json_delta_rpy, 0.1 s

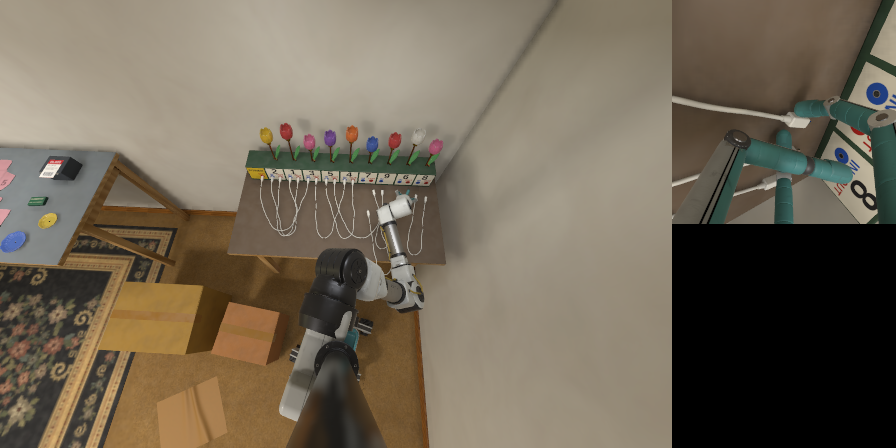R -160 -788 860, -12 -64 -76, -14 -75 65, 47, tips 0 54 154, 16 9 199, -16 9 199. Base. Head -72 66. Camera -13 -66 1992, 13 -38 -91, -95 -31 0

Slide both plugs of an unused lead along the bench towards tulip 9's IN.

{}
